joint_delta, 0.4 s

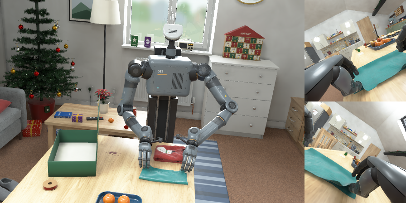R joints -4 14 -26 92 -58 -32 81, 612 -159 36, 58 -1 -82, 81 -16 57, 21, tips 17 28 124, 25 65 124, 6 65 125, -14 65 121. L joints 34 42 -70 90 -29 -36 110, 633 37 39, 40 -29 -87, -90 8 -44, 21, tips 17 -28 124, 25 -65 124, 6 -65 124, -14 -64 121. Torso joints 663. Base. Camera 2046 -319 917, -94 11 -34, 9 99 7

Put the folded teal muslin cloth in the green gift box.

R472503492541505487483506t500497500i501503500m500504500r499503500 L484523501549502479490506t500503500i501497500m500496500r499496500 B500500500
